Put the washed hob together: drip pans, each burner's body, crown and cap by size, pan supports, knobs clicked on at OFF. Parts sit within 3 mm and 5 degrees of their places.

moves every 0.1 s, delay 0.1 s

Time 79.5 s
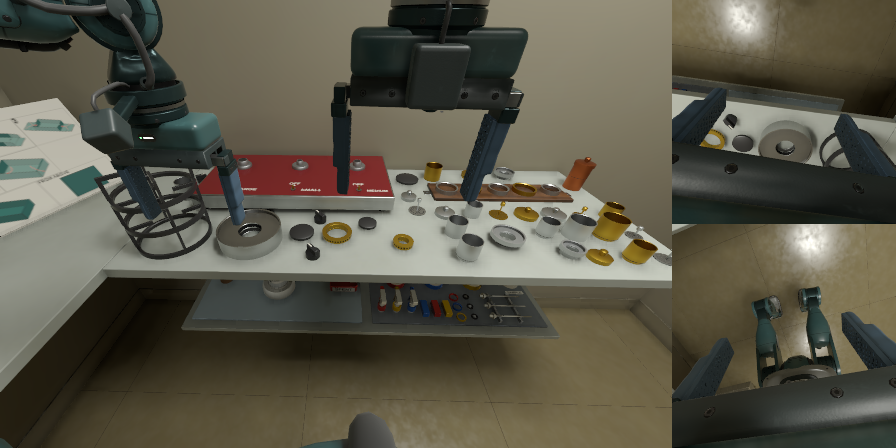C537 R517534305500600500599501489110e585493278 L453554320500600499401500511110e395492272

hold
R500498500 L500498500
R500492500e500492500 L500492500e500492500
R500484500e500484500 L500484500e500483500
R500478500e500478500 L500478500e500478500
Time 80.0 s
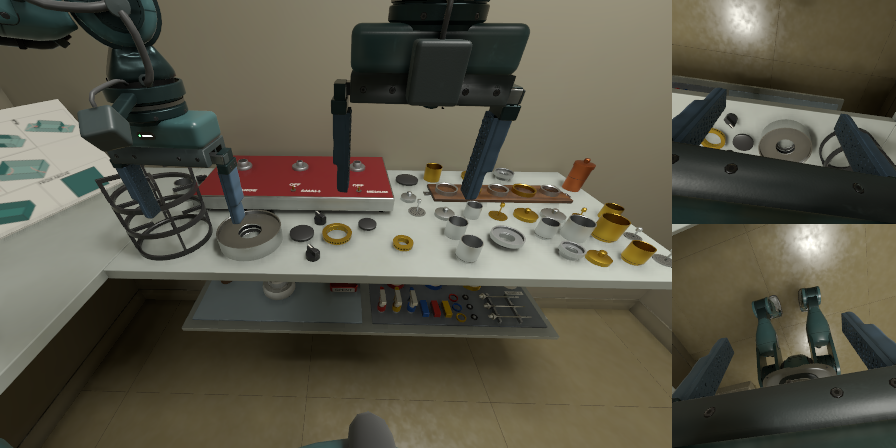C537 R517533305499600500599501489110e585494278 L453553320500600499401500511110e395493272

R500474500e499477499 L500474500e500477499
R500474500e499478499 L500474500e500478499
R500478500e500479500 L500478500e500479500
R500480500e500479500 L500480500e500479500
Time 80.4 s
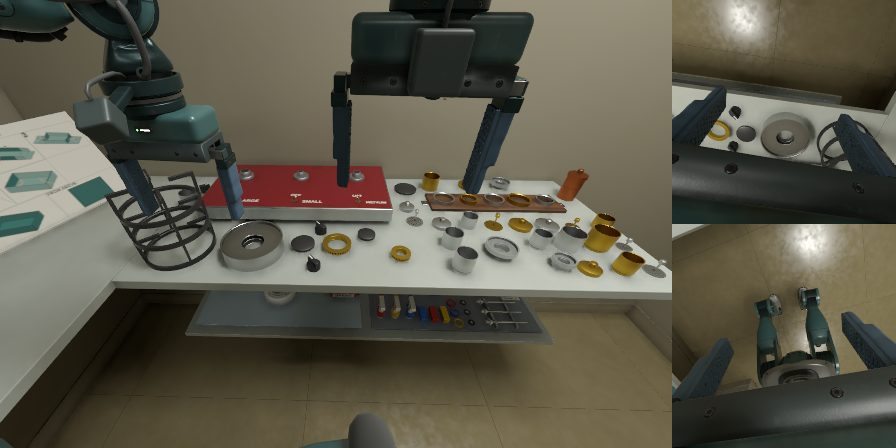C537 R517532305499600500599501489110e585494278 L453552320500600499401500511110e395493272

R500481500e500479500 L500481500e500479500
R500479500e500480500 L500480500e500479500
R500479500e500480500 L500480500e500480500
R500481500e500480500 L500480500e500480500
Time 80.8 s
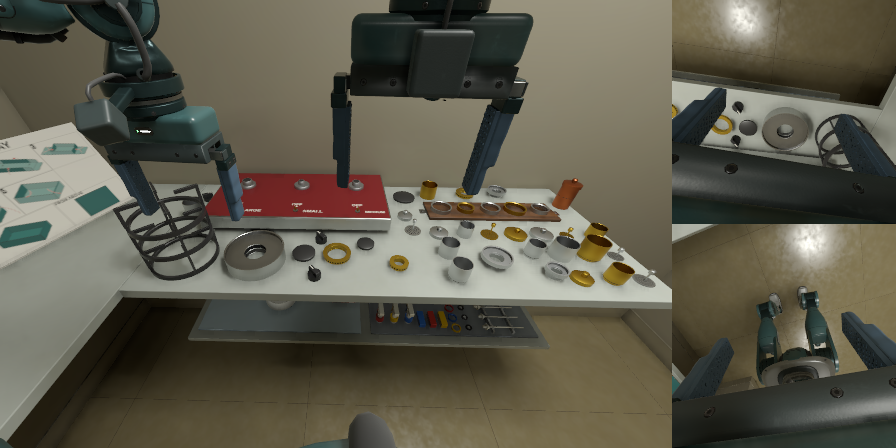C537 R517532305499600500599501489110e585493278 L453552320500600499401500511110e395492272

R500486500e501481501 L500485500e499481501
R500492500e502487501 L500492500e499487502
hold
hold
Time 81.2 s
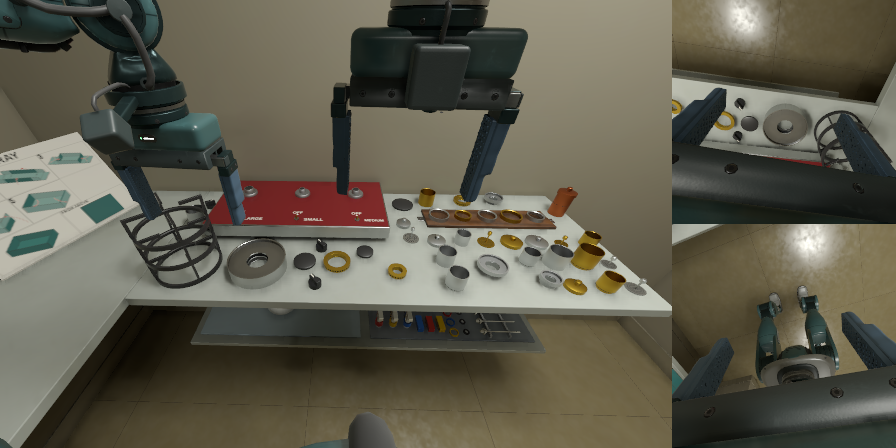C537 R517534305500600500599500489110e585493278 L453554320500600499401500511110e395493272

hold
hold
hold
B504499497
B513498490
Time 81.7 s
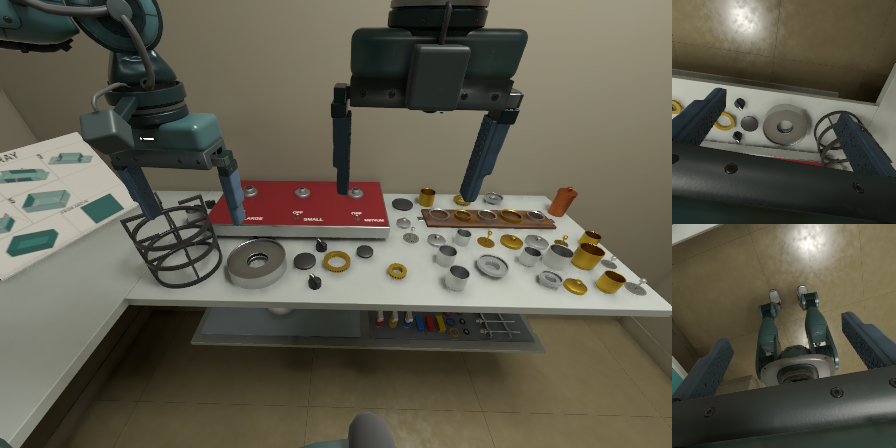C537 R517534305499600500599501489110e585493278 L453554320500600499401500511110e395492272

B525496481
B536494473
B546492466
B554490459
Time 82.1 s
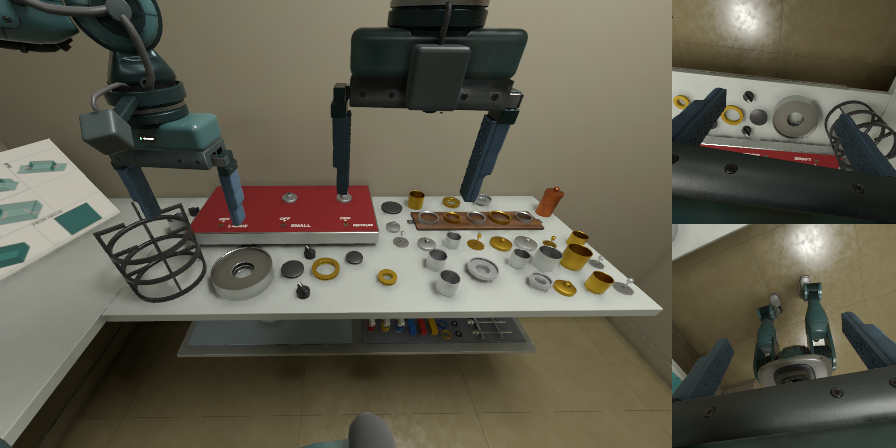C537 R517534305500600501599500489110e587493280 L453554320500600500401500511110e397492277

B560489454
B563488451
B565488451
B564488451
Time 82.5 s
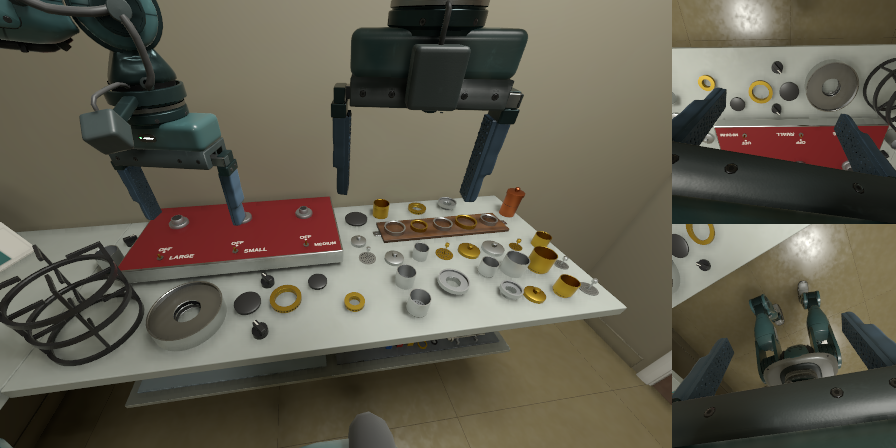C537 R517534305499600500599501489110e587493280 L453554320500600499401500511110e397492278

B561488453
B556489457
B549491463
B540493470
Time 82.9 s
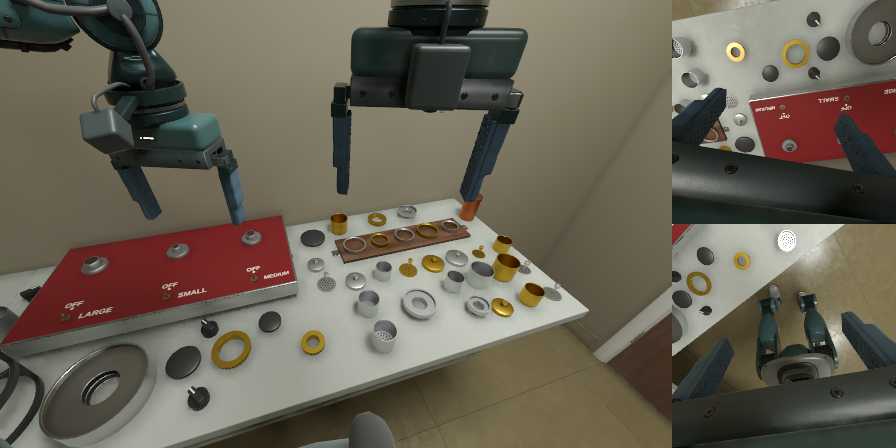C537 R517534305499600500599501489110e586493279 L453554320499600499401500511110e396492276

B529495477
B517497486
B507499494
hold
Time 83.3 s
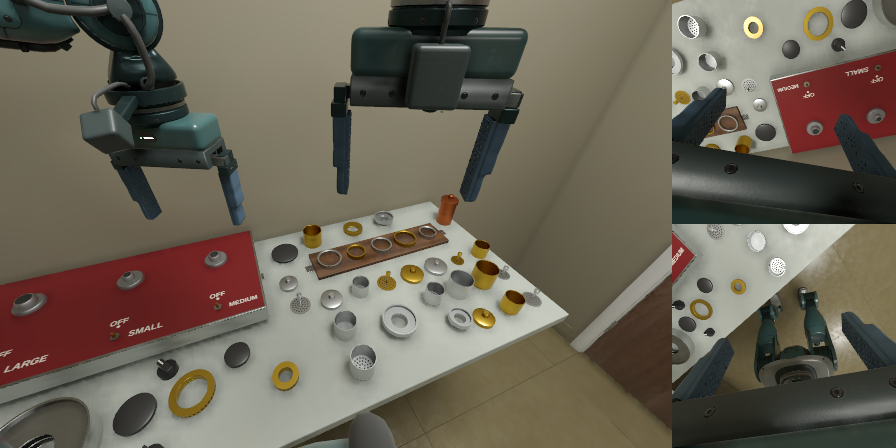C538 R516534305499600500599501489110e585493277 L453554320499600499401500511110e395492272

hold
hold
hold
hold
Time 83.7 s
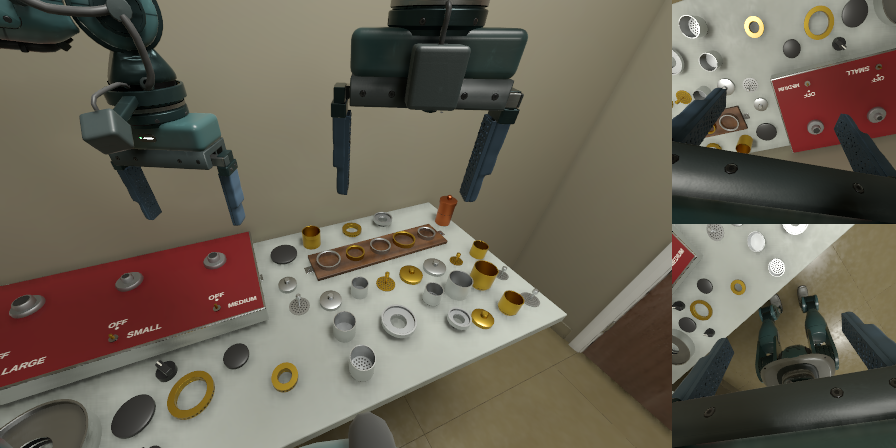C537 R517534305499600500599501489110e585493278 L453554320500600499401500511110e395492272

hold
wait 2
L497500501500499500500
L493500501501498501500
L488500502502497502500e498497493
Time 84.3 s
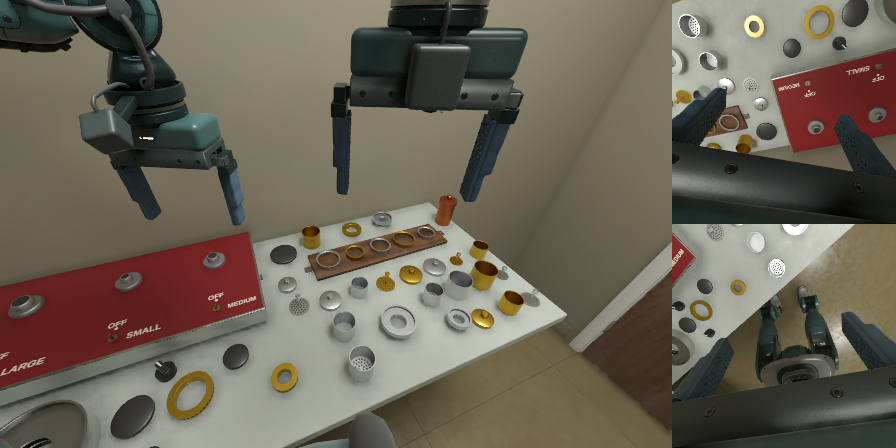C537 R517534305499600500599501489110e585493278 L452554320500600499401500510110e395492272

L484500502502495503500e497496490
L480499502502494503500e496497488
L475500502503492504500e494497485
L470500501503491504500e493497483
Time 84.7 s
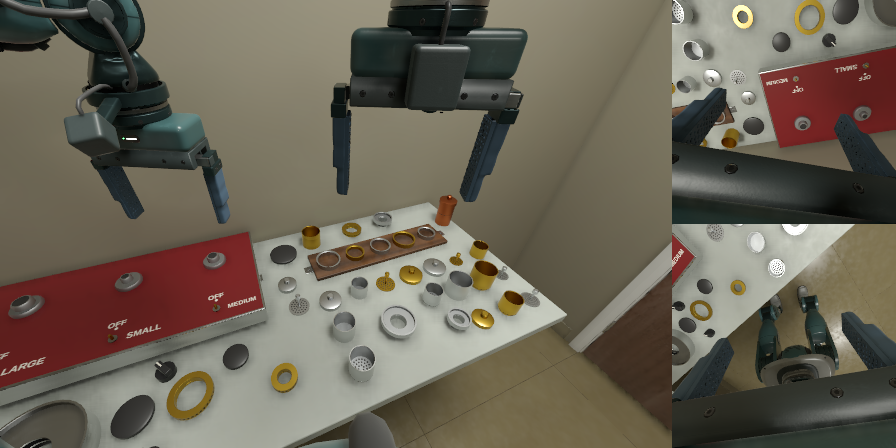C537 R517534305499600500599501489110e585493278 L444553321495600503400495502110e392491267

L467500500503490504500e492498481
L464500499504489504500e491499479
L460500497504488505500e491499477
L458501495503487504500e491500475
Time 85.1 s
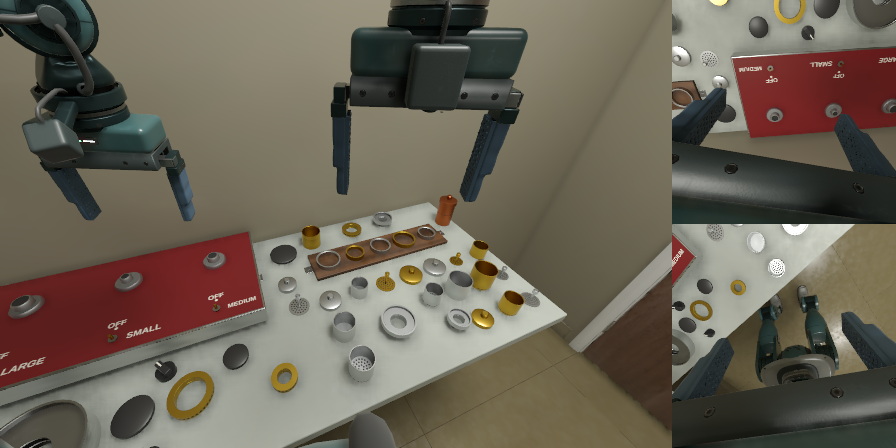C537 R517534305499600500599501489110e585493278 L432554321490599506401490488110e389491260

L457503492503487504500e490503474
L457504490503487503500e489505473
L457506487503486503500e489507472
L458510484503486502500e489509472
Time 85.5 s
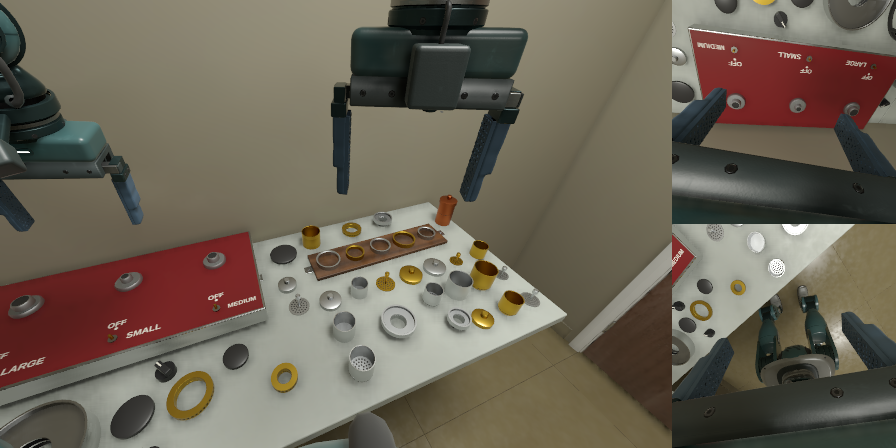C537 R517534305499600500599501489110e585493278 L413554318483598509406487469110e385492249

L459513482502486501500e488511472
L462515481501487500500e489514474
L466519479501487500500e489517475
L471522478501488499500e489519476
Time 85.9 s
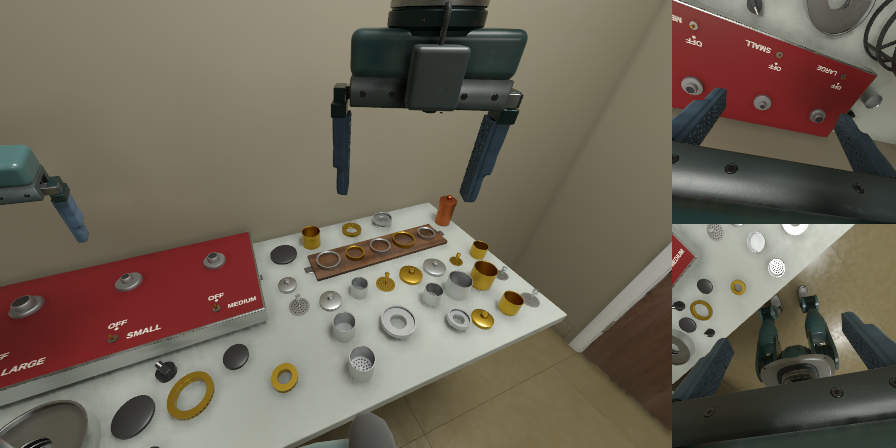C537 R517534305499600500599501489110e585493278 L394560310480598508416487448110e378499234

L476524479500489498500e489520478
L480527480499490498500e490522481
L485529481499492497500e491524483
L490529482499493496500e491525485
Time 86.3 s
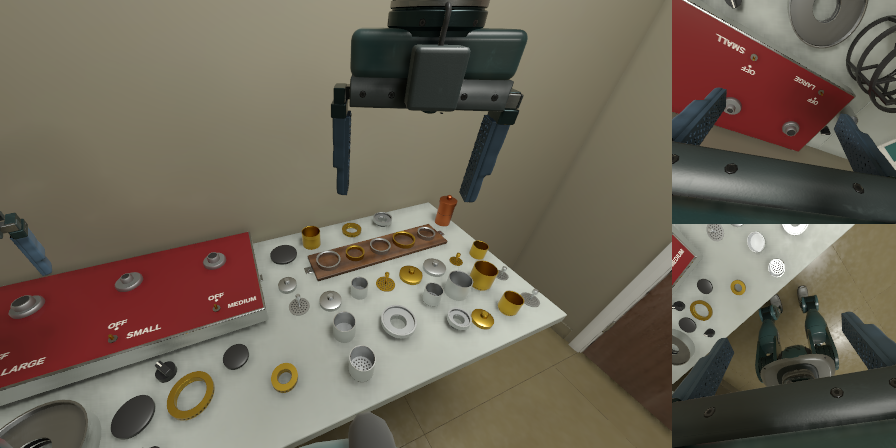C537 R517534305499600500599501489110e585493278 L385570302482598506424490436110e375506227

L495530484499494496500e491526488
L499530486499495496500e493524491
L503529489499496496500e494523493
L506528490499497496500e494524494
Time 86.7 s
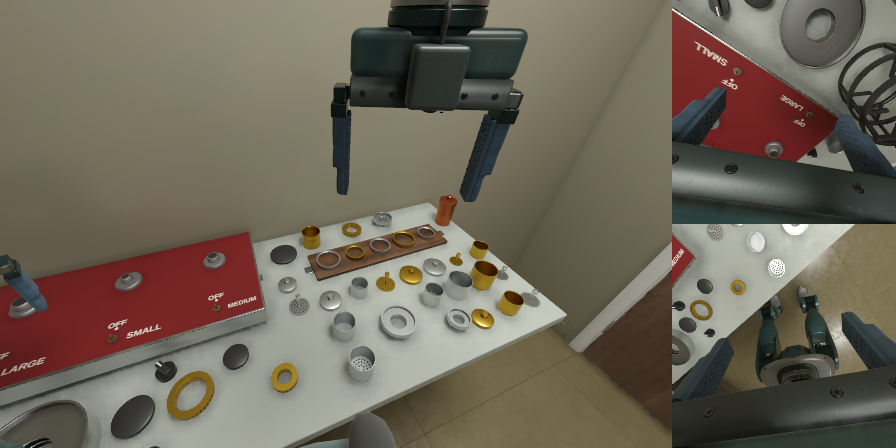C537 R517534305499600500599501489110e585493278 L382584294489599503430494429110e371519220

L508526492499499496500e495523497
L510524494499499497500e495521499
L511522495498500497500e495520500
L511520496499500497500e497518502
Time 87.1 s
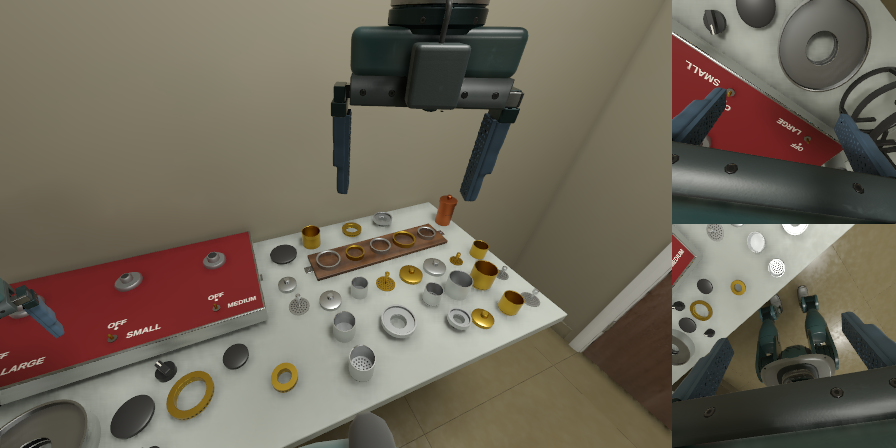C537 R517534305499600500599501489110e585493278 L385594291494600502432497427110e369527219

L511518497499501497500e497516500
L511515498e497514501
L510512498500501498500e499512503
L509510499e499509502
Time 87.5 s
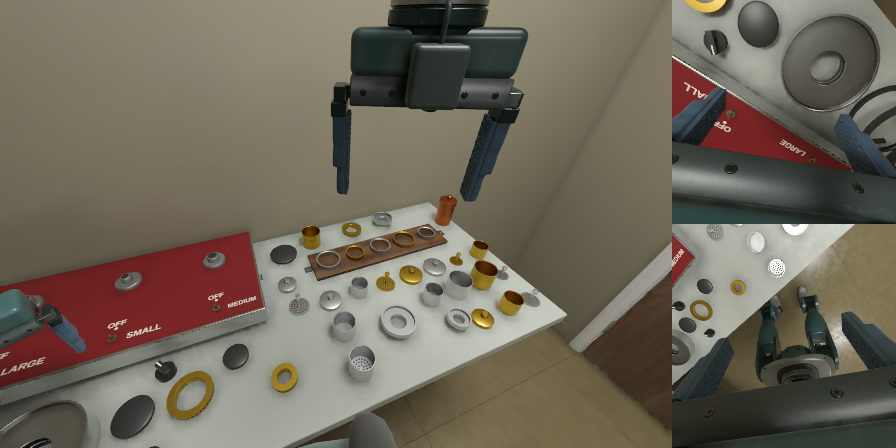C537 R516534305499600500599501489110e585493278 L390602290497600500431499428110e368534220

L507508499499501499500e498508501
L506506499499501499500e499506503
L504505500e499504501
L503503500
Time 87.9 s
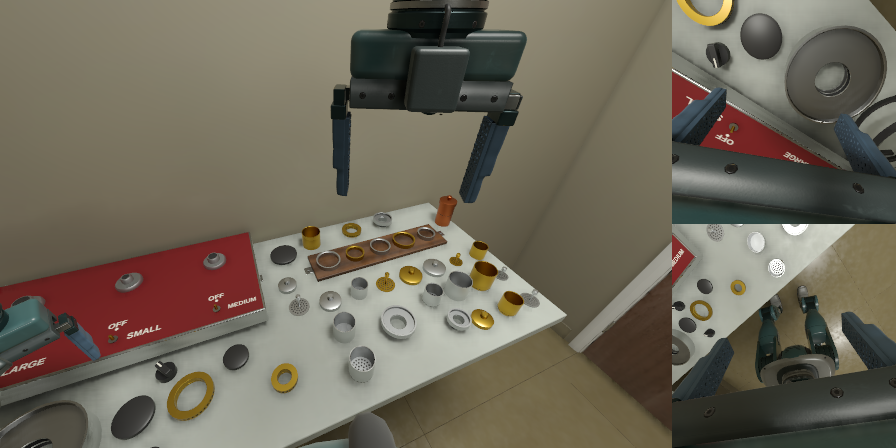C537 R516534305499600500599501489110e585493278 L393606290500600500430500429110e367538221

hold
hold
hold
R514503499 L501511498500500499460
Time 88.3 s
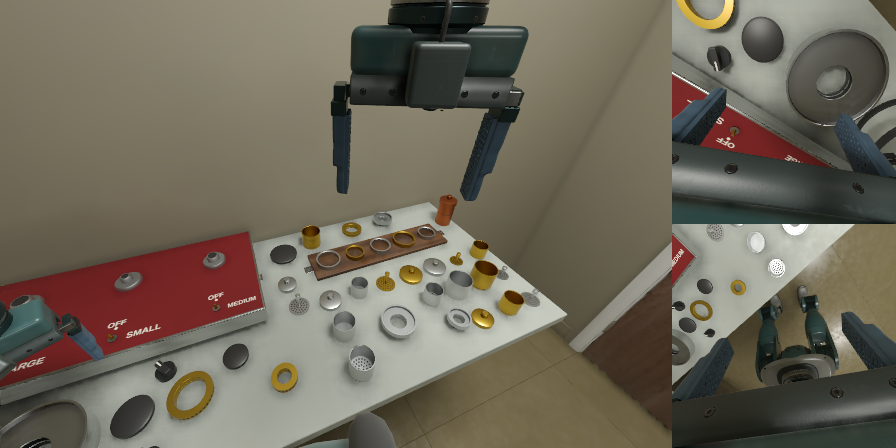C537 R517534305499600500599501489110e585493278 L394606290500600500430500429110e367538221

R530505497 L503524496500501499460
R547508496 L503533496500501500460
R557510495e546516478 L502535498500500500460
R561510495e547518473 L501529499500500500460
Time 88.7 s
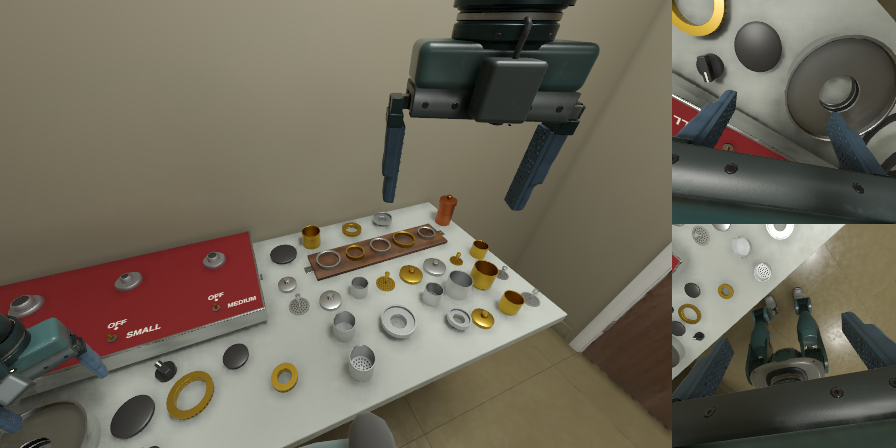C537 R534537304499600500599501489110e601499272 L394619288501600499430500429082e366537225

R561510495e544522471 L501520500500500500460
R561511494e540525469 L500510500500500500460
R562511494e536527467 L500502500500500500460
R562510495e532528467 L500499500500500500464
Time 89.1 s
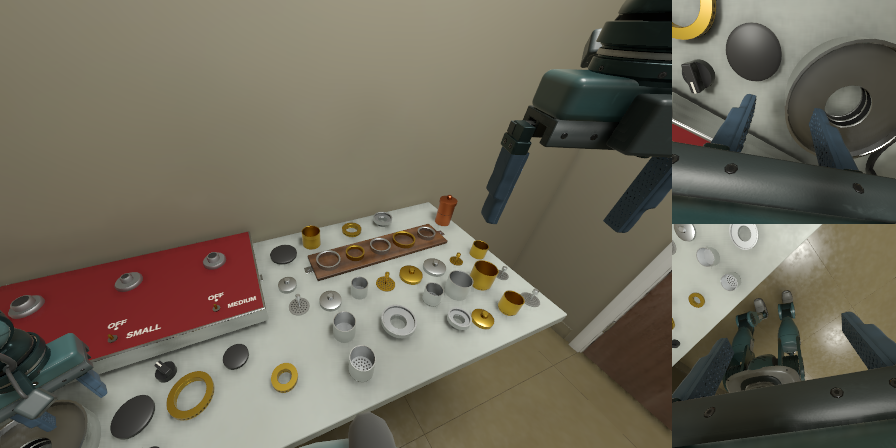C537 R557541301499600500599501489110e615506262 L395625288501600499429500429050e366538227

R562510495e528528467
R561510495e523527467 L500500500
R561510495e519527468
R560510495e515525470
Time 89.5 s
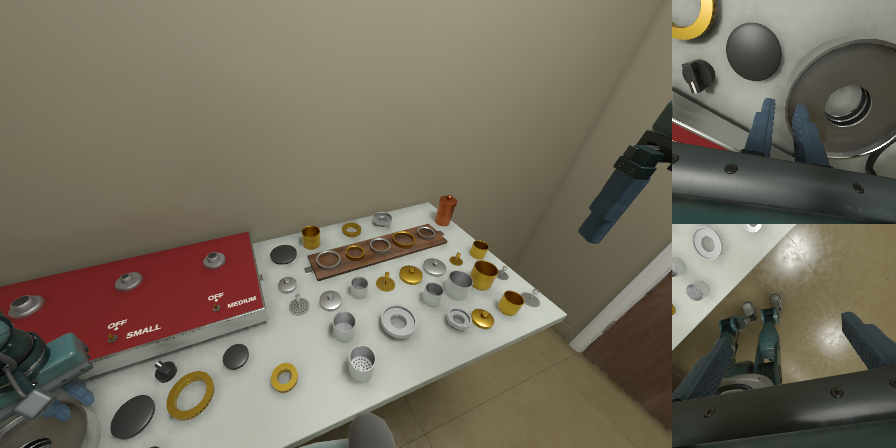C537 R584546299499600500599501489110e627518247 L395625288501600499430500429019e366538227

R557509495e511521473
R546507496
R531504498
R515502500
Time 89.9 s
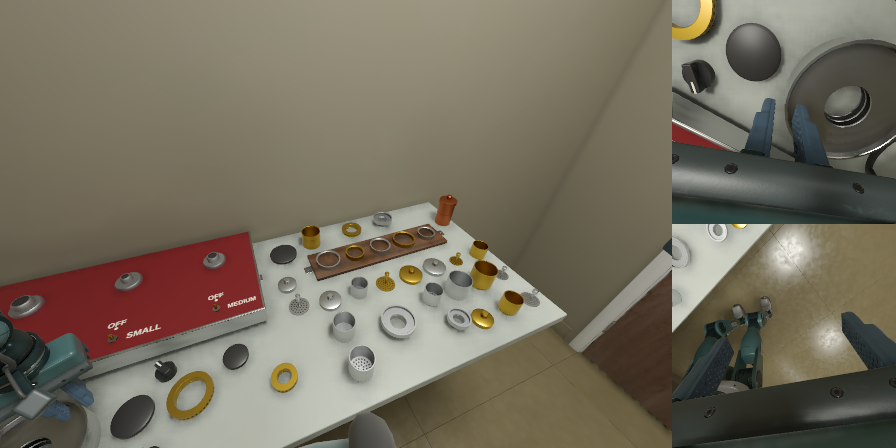C537 R606550297499600500599501489110e633529235 L395625288501600499429500429019e366538227

hold
R501500501
hold
L500502500
L498512499500499500500
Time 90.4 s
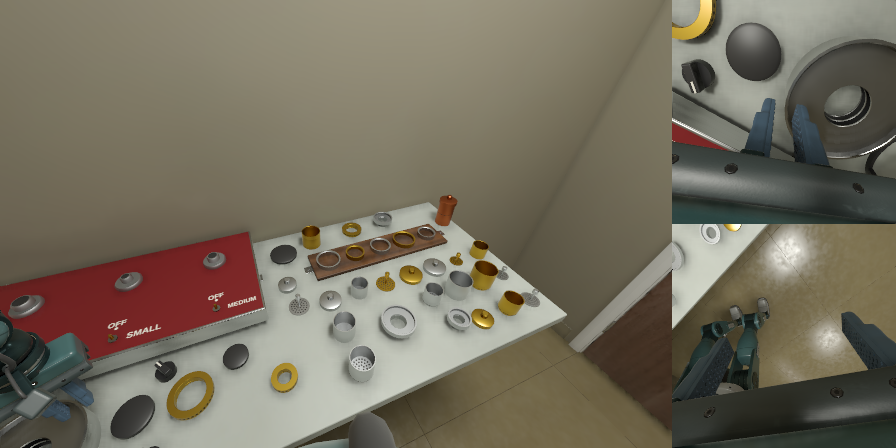C537 R608550297499600500599501489110e633529235 L395625288501600499430500429019e366538227

L496523498
L496524499500499500500
L498519500
L500510499
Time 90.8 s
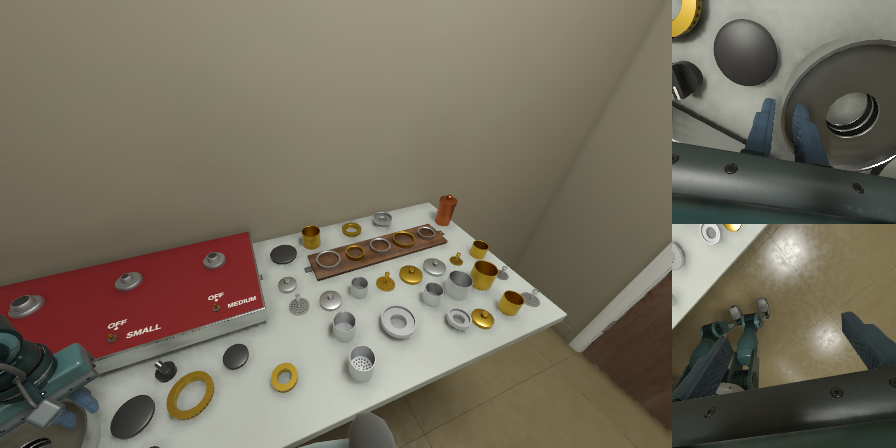C537 R608550297499600500599501489110e633529235 L393632288501600499430500428019e366538231

L500503500
L500500500
L500500500500500500481
hold
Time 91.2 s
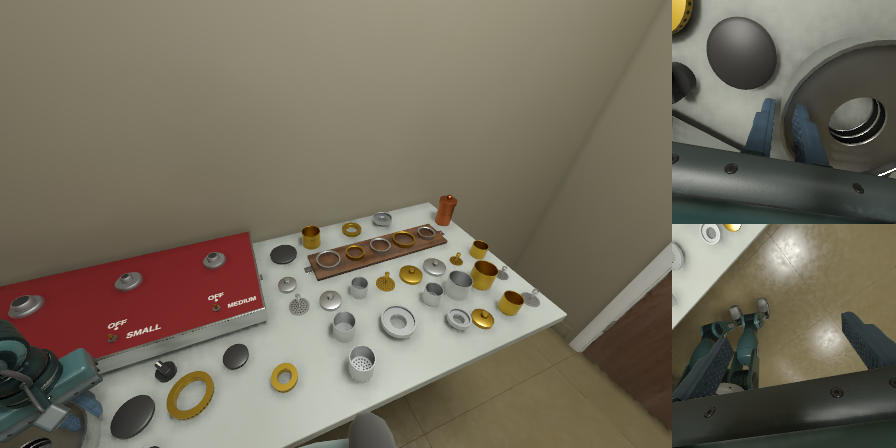C537 R608550297499600500599501489110e633529235 L393635288501600499431500428019e366539232

hold
hold
hold
hold
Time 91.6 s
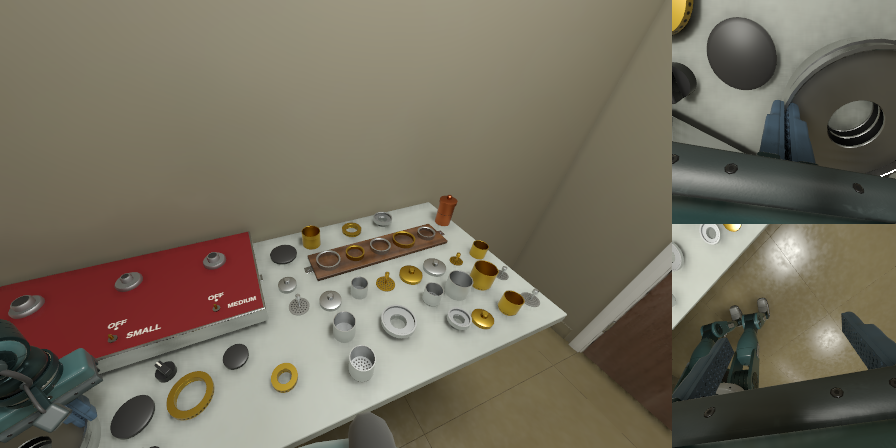C537 R608550297499600500599501489110e633529235 L393635288501600499431500428002e366539232

L500492500e500501493
L500483502e501500490
R500500499 L500474509500503500500e501500494
L500469519499506500500e500503503
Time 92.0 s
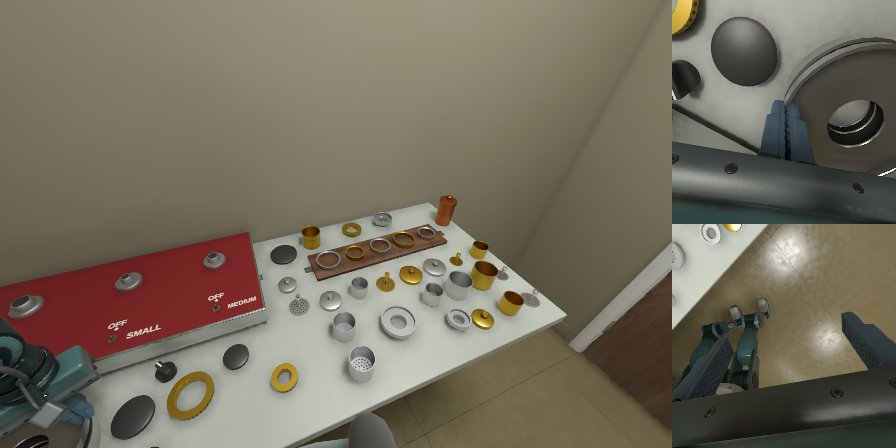C537 R608550297499600500599501489110e633529235 L393632288501600500431500428002e366539230

L498470537500507500500
L497476551500508500500
L498484560500509500500
L498490562500510501500
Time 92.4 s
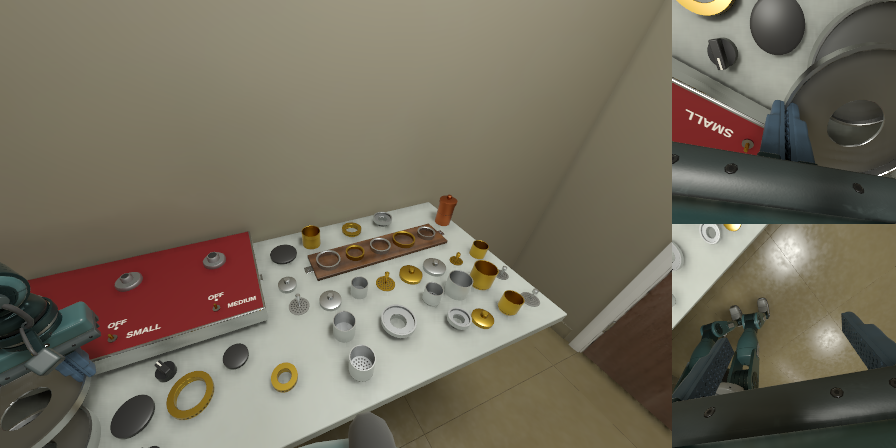C537 R608550297499600500599501489110e633529235 L393619302501600499424500435002e365541237

L498494563500510501500
R500500500 L497496562501509501500
L497498562501509500500e517505553
L497498563501509500500
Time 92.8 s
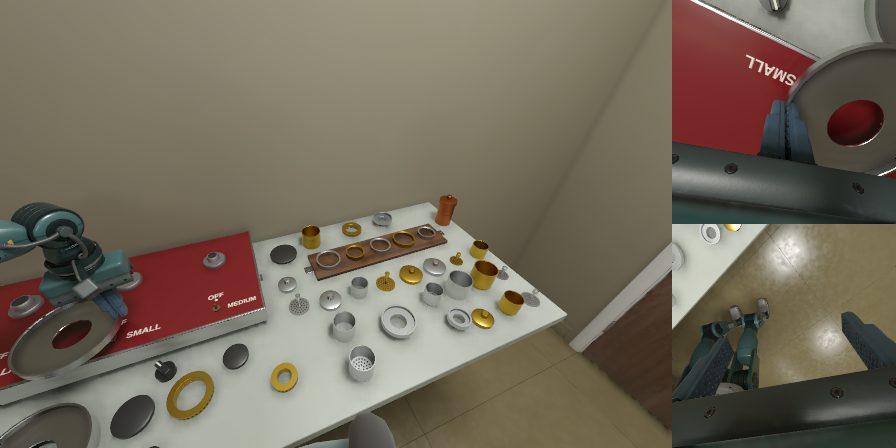C537 R608550297499600500599501489110e633529235 L392616329501600499415500447002e369545260

L497499563501509501500
L497502558500508501500
L497504546501507501500
L497506531501505501500
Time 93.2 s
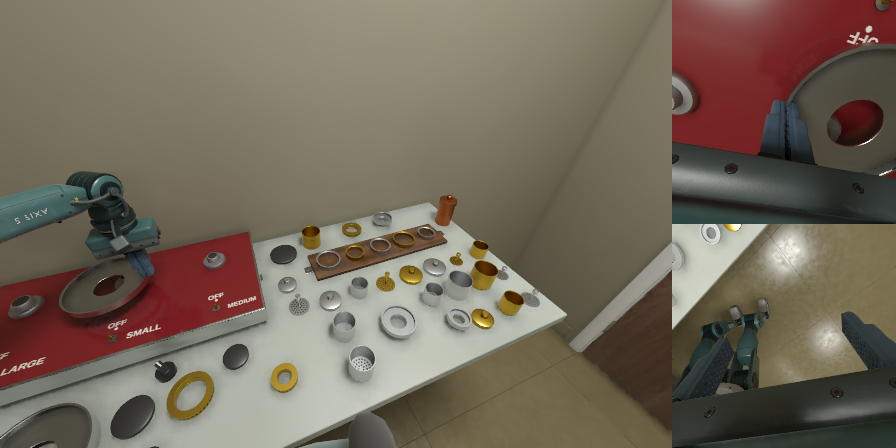C537 R608550297499600500599501489110e633529235 L391616355502600498409501459002e381548283

L497505515
L498502505
hold
L500500500500500501500
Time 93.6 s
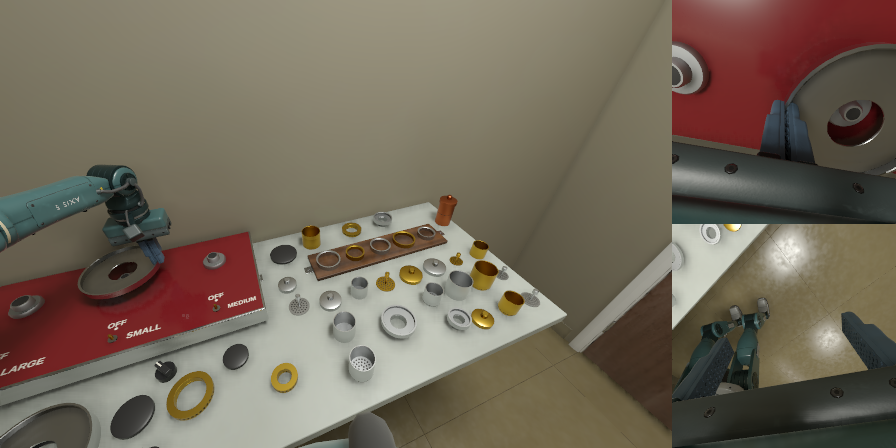C537 R608550297499600500599501489110e633529235 L390618364502600499407501463002e387550290

L500501499
L500508498
L500515497
L501517497
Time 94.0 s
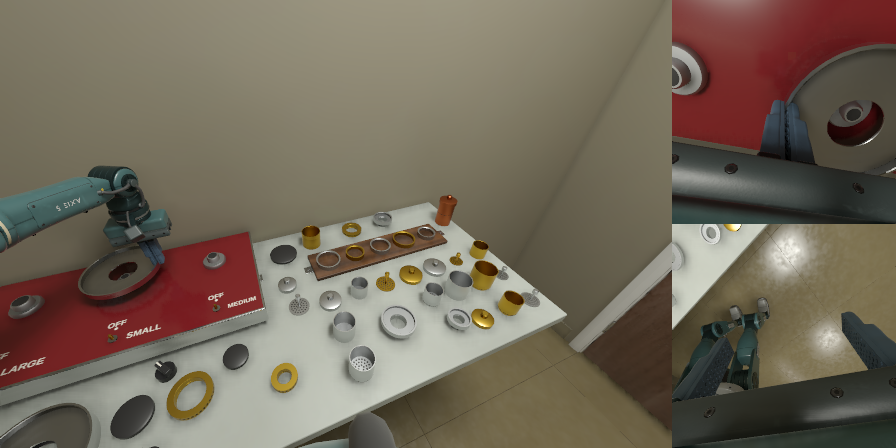C537 R608550297499600500599501489110e633529235 L390620363501600499407501463002e387551290

L501515498
L500512499
L500510500
L500506500
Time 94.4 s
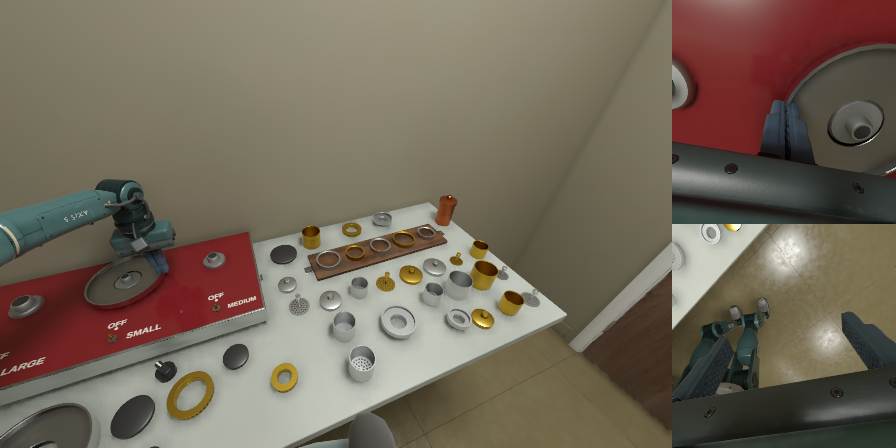C537 R608550297499600500599501489110e633529235 L390626362501600499407501463002e387553290

hold
hold
L499500500
L498500499
hold
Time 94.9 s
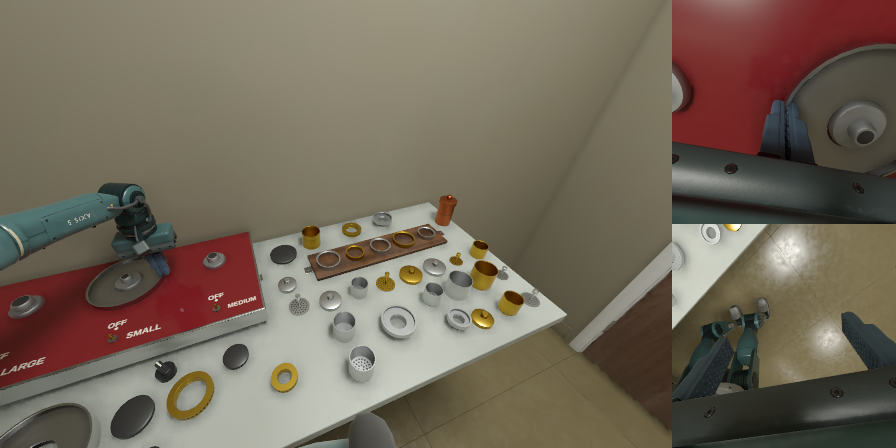C537 R608550297499600500599501489110e633529235 L390627362501600499407501463002e388553291

hold
L499501500
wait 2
L499500500500500500511
L499499500
hold
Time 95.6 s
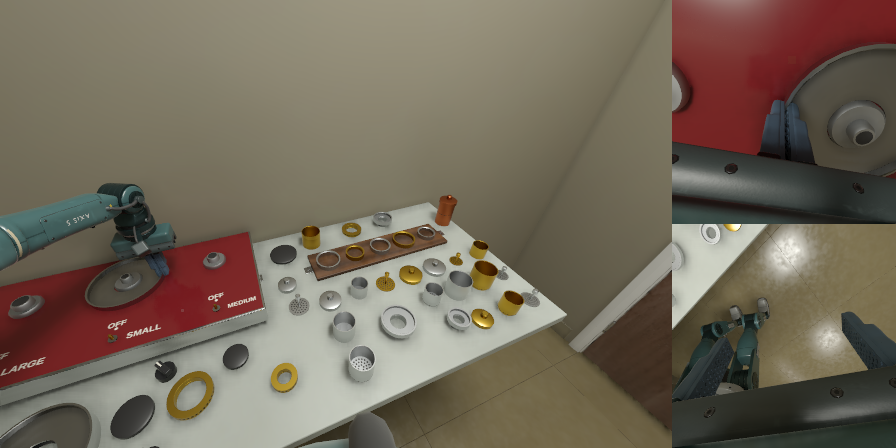C537 R608550297499600500599501489110e633529235 L390627362501600499407501463003e387553290

hold
hold
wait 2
L500490500
L500482498500500500506
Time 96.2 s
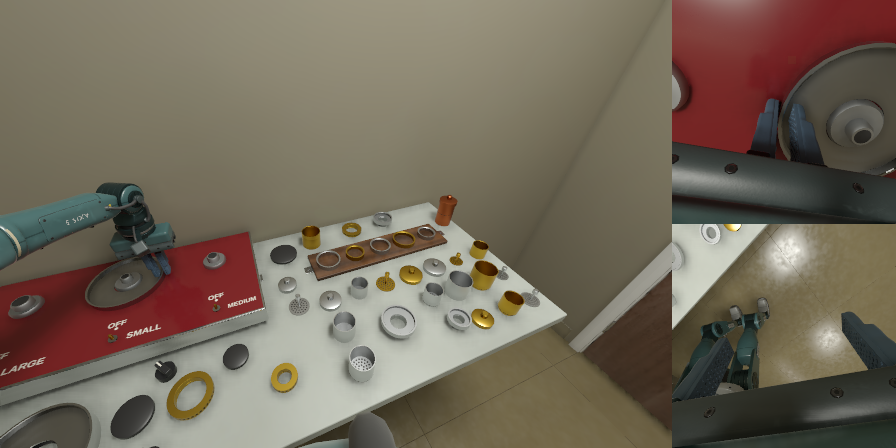C537 R608550297499600500599501489110e633529235 L390627362501600499407501463013e387553290

L500482485501497500500
L501488468500493500500
L500492451500489500500
L500495441500487500500
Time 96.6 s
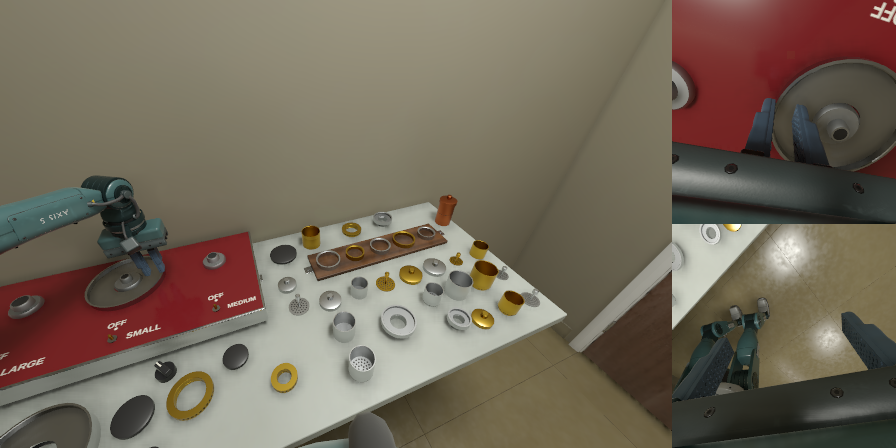C537 R608550297499600500599501489110e633529235 L390620356501600500409500458019e381550283

L499497436500486500500
L500498434499486500500
L499500434499485499500
L497502435499485499500
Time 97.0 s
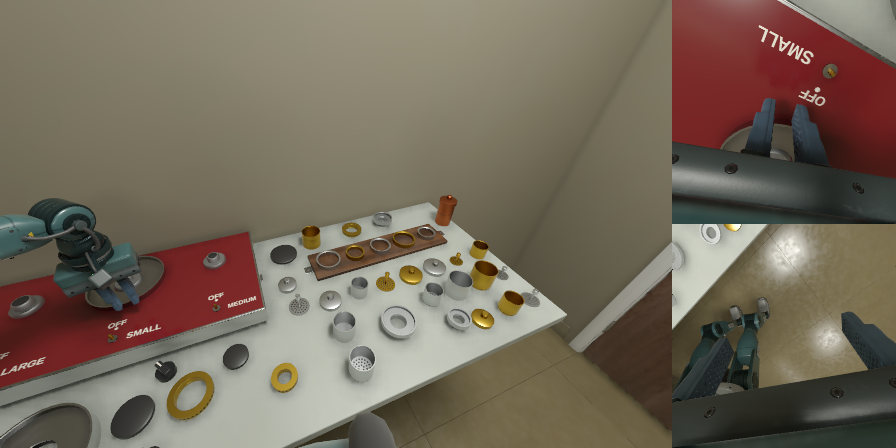C537 R608550297499600500599501489110e633529235 L390618326500600500421500439019e367544254

L493503435499486499500
L491504435499486500500e497488439
L489506436500486500500e503489438
L486508438500486500500e508487438
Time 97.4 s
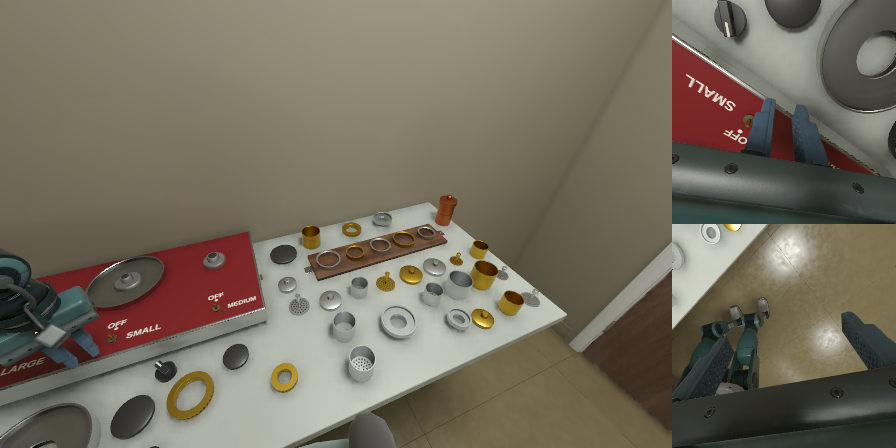C537 R608550297499600500599501489110e633529235 L387619298500600500435500424019e366539228

L482510438499486499500e513483442
L480511439499486499500e518484447
L478512442499486500500e521486450
L479513445500487500500
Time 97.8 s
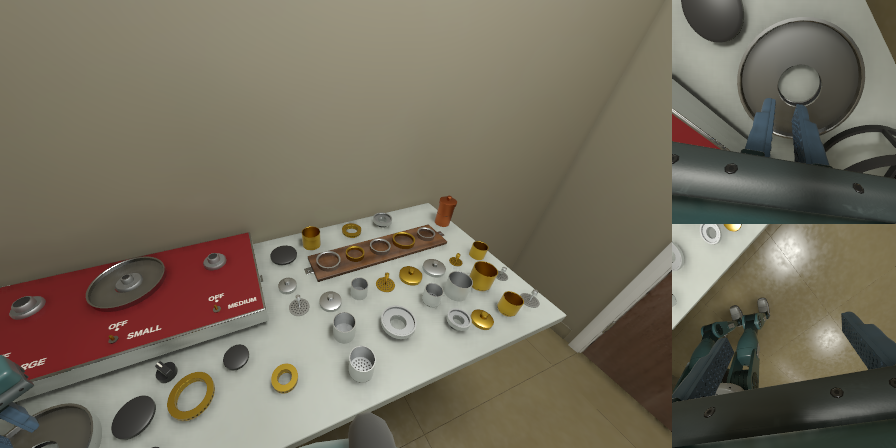C537 R608550297499600500599501489110e633529235 L379624272500600500453500412019e373533205

L483511456500490500500
L488509470499493500500
L494506485499496500500
hold
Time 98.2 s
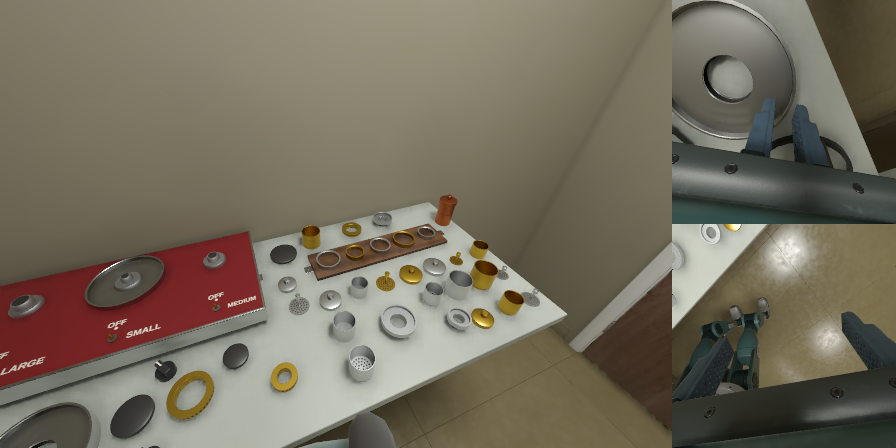C537 R608550297499600500599501489110e633529235 L373627257500600500465500406019e378529196

hold
hold
L500511500e496506504
L499522500e493511507
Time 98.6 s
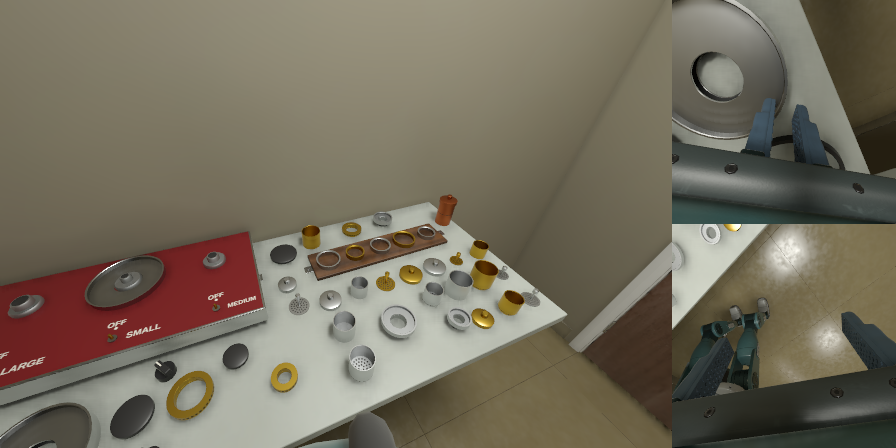C537 R608550297499600500599501489110e633529235 L373630255500600500466500406019e378530196

L499524500
L499519500
L500510500
hold
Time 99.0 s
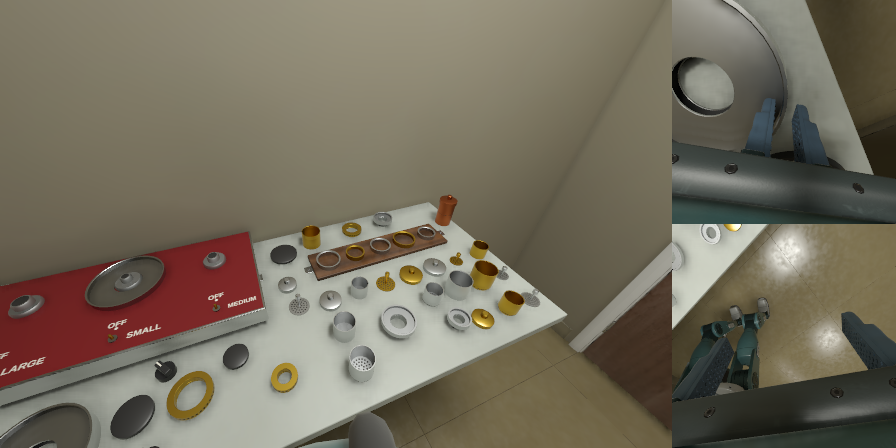C537 R608550297499600500599501489110e633529235 L372638255500600499466500406019e376533199

hold
L501500500500500500481
hold
L500500500
hold
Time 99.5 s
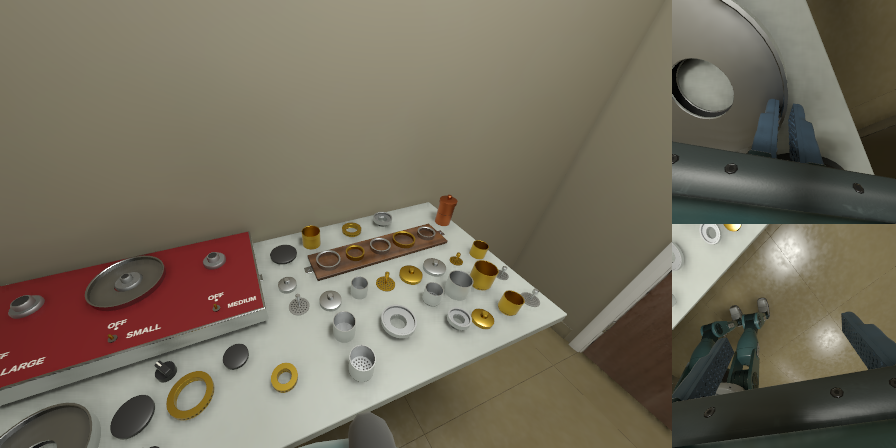C537 R608550297499600500599501489110e633529235 L373638255500600500466500406007e375533200

hold
hold
L500492500
L500483501
